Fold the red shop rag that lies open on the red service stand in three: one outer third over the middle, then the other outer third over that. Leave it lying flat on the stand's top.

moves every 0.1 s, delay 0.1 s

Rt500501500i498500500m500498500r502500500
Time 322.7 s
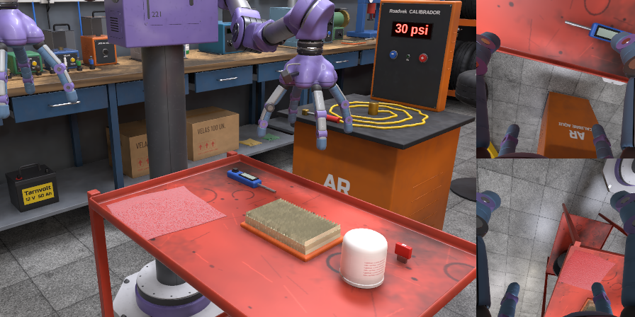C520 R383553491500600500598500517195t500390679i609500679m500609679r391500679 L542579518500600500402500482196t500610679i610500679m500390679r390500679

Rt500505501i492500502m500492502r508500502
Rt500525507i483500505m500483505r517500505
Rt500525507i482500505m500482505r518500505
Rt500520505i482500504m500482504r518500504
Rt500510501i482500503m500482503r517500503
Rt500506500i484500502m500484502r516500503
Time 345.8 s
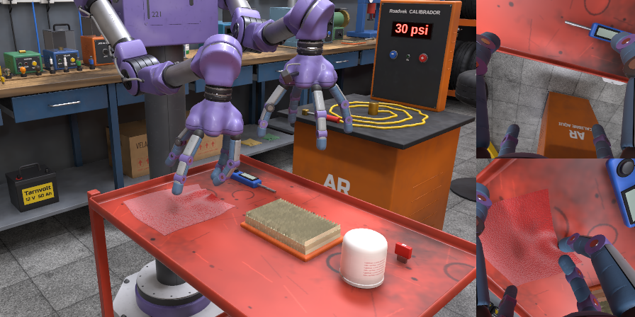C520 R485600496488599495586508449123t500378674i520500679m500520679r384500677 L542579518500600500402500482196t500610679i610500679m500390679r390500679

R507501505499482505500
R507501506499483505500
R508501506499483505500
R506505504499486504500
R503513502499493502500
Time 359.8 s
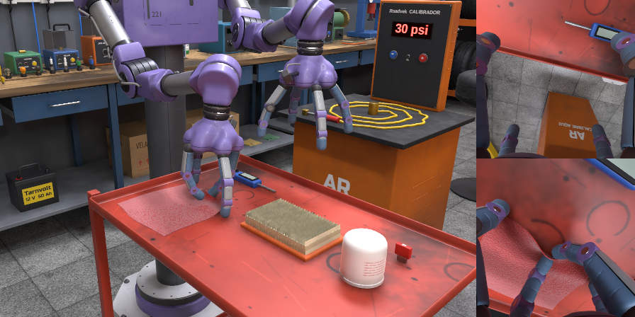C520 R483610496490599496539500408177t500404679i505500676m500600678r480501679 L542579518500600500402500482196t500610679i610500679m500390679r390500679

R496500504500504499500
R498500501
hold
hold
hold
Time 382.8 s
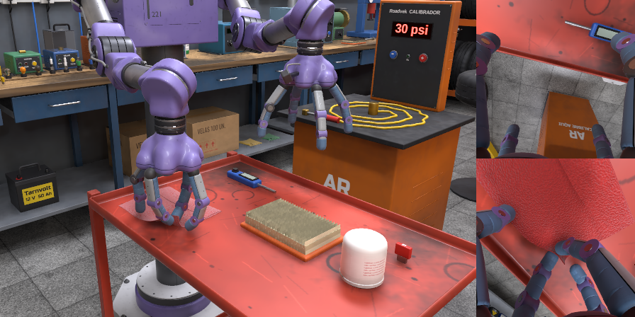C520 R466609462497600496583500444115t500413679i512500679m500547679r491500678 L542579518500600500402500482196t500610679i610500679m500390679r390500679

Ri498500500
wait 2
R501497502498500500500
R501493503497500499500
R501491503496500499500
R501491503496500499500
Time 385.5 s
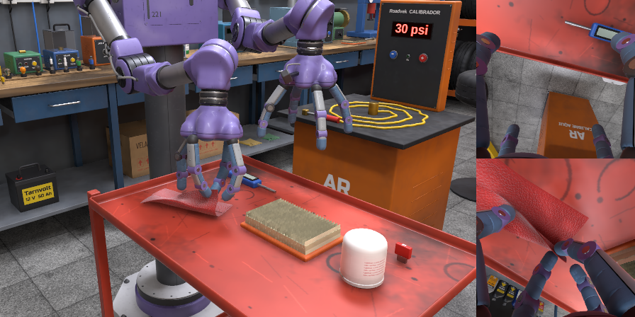C520 R485601478495597478576489436115t500413679i511500680m500547679r491500678 L542579518500600500402500482196t500610679i610500679m500390679r390500679

hold
hold
hold
R500500500
hold
R501499501
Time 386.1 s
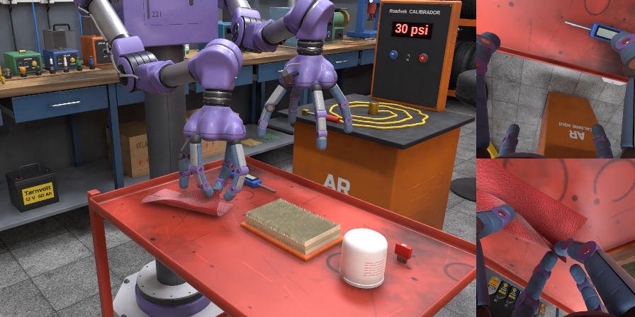C520 R486601478494597478575490435115t500413679i511500680m500547679r491500678 L542579518500600500402500482196t500610679i610500679m500390679r390500679

R502496504501502501500
R504492508502504503500
R505490510503505504500
R505490510504506504500
R504491509504506504500
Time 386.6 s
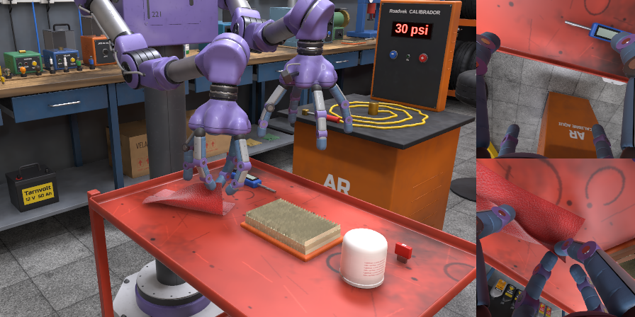C520 R487597481489598482572495430115t500413679i511500680m500547679r491500678 L542579518500600500402500482196t500610679i610500679m500390679r390500679

R504492509503506503500
R504500508502506500500
R504507506502506498500
R504512505502507497500
R504512505501507496500
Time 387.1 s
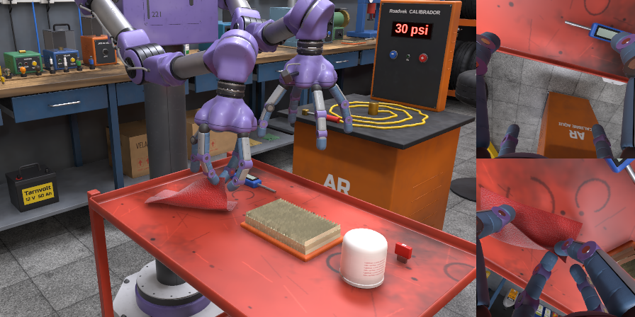C520 R489597485486598488563500423115t500413679i511500680m500547679r491500678 L541579518500600500402500482196t500610679i610500679m500390679r390500679

R504512506501507496500
R504512506501507496500
R504512505500507496500
R503512505500506496500
R504512506500507496500
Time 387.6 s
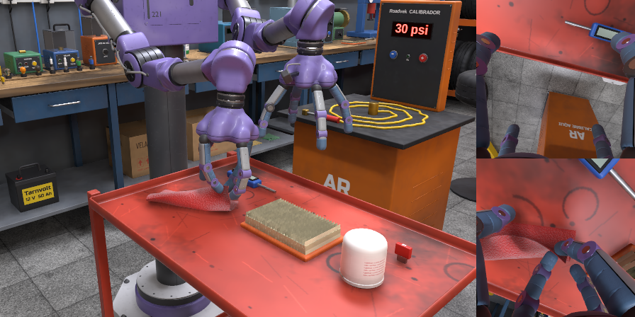C520 R492604488491599490552496415115t500413679i511500680m500547679r491500678 L542579518500600500402500482196t500610679i610500679m500390679r390500679

R503511505501506496500
R502507503
R501502501500501499500
hold
R500500500
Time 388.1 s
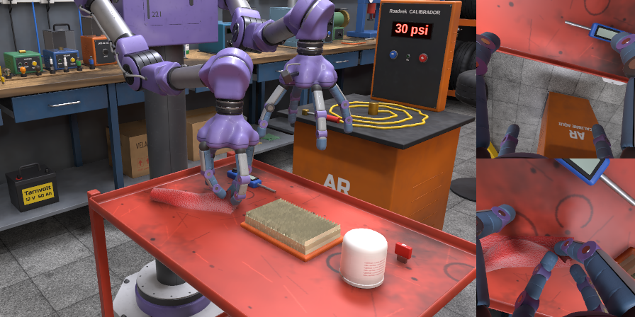C520 R493607490495600491546495412115t500413679i511500680m500547679r491500678 L542579518500600500402500482196t500610679i610500679m500390679r390500679

hold
hold
R500494500
R500488499
R500485499500501501500
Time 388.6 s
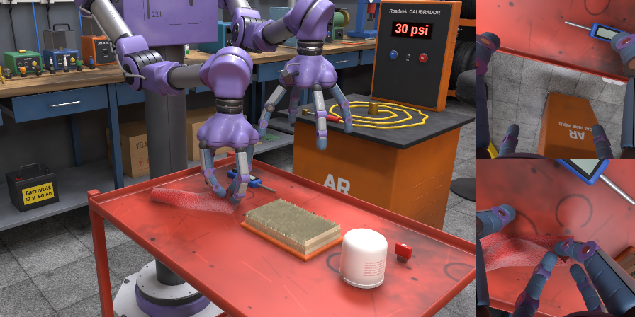C520 R493606490495600491546495412115t500413679i511500680m500547679r491500678 L542579518500600500402500482196t500610679i610500679m500390679r390500679

R501485499
R501485499
R500486499501500500500
R500487499
R500486498
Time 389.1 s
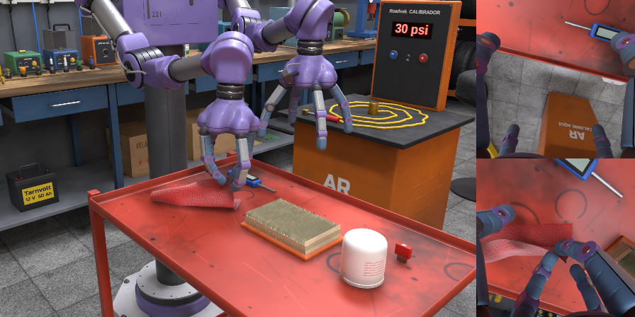C520 R493598490495600492546495411115t500413679i511500680m500547679r491500678 L542579518500600500402500482196t500610679i610500679m500390679r390500679

R500485499500501501500
R500485499
R500486499
R500486499501500500500
R500486499
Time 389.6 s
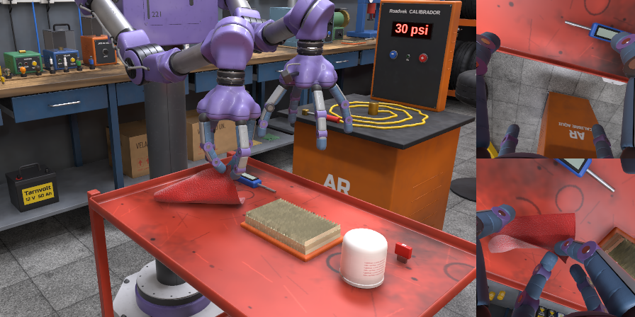C520 R493590489494600492545496411115t500413679i511500680m500547679r491500678 L541579518500600500402500482196t500610679i610500679m500390679r390500679

R501486499501500500500
R505492499503499498500
R510498500505497495500
R513502500505496494500
R513502501505496493500
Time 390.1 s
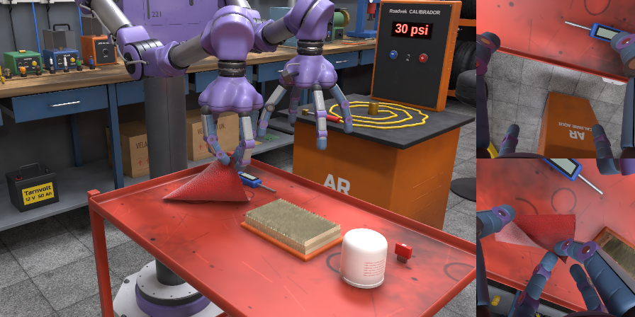C520 R496586489498600497547498412115t500413679i511500680m500547679r491500678 L542579518500600500402500482196t500610679i610500679m500390679r390500679

R512501500505496493500
R511501499505496493500
R508501500
R503500501502499498500
hold
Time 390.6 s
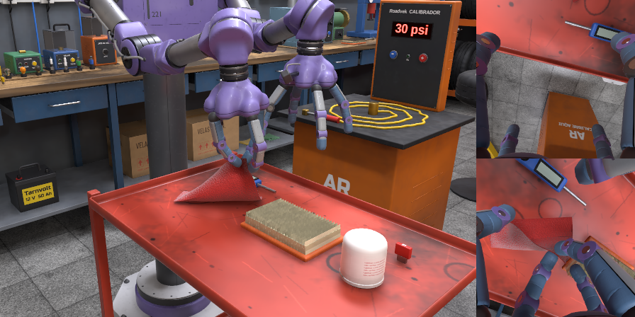C520 R502587489508600505552500415115t500413679i511500680m500547679r491500678 L542579518500600500402500482196t500610679i610500679m500390679r390500679

R500500499500500500500
hold
hold
hold
hold
R499506500500496500500
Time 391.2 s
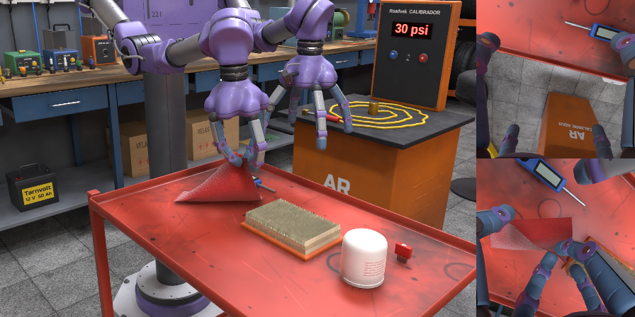C520 R502587489508600505552500415115t500413679i511500680m500547679r491500678 L541579518500600500402500482196t500610679i610500679m500390679r390500679

R499512499500492500500
R499516499500490500500
R499515499500489500500
R498514499500489500500
R498514499500490499500
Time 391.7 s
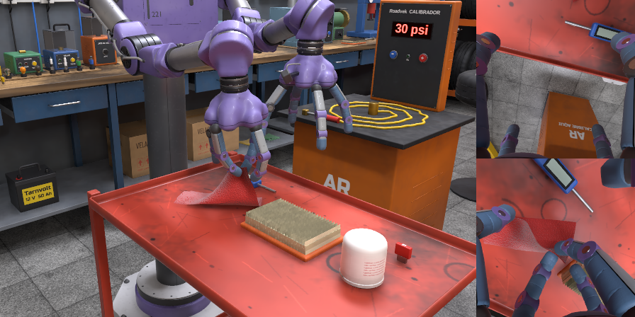C520 R501593489507600507565500424115t500413679i511500680m500547679r491500678 L542579518500600500402500482196t500610679i610500679m500390679r390500679

R498515499500490499500
R499515499500490500500
R504512500499492501500
R508510502498494502500
R510510504497495502500
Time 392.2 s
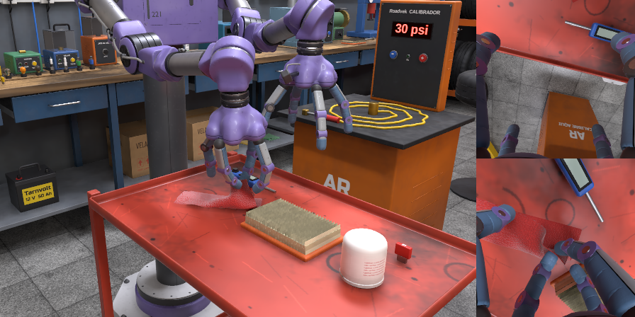C520 R502600488506600507577500436115t500413679i511500680m500547679r491500678 L541579518500600500402500482196t500610679i610500679m500390679r390500679

R510510503497496502500
R510510503497496502500
R510510503497496502500
R510510503497496502500
R509509503497496502500
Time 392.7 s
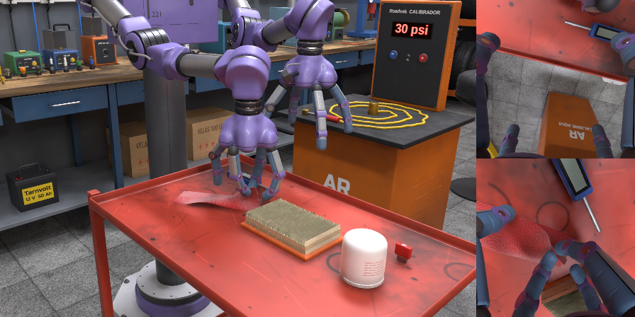C520 R506606490501600503582501442115t500413679i511500680m500547679r491500678 L542579518500600500402500482196t500610679i610500679m500390679r390500679

R506505501
R502502500
hold
hold
Ri502500500r497500500
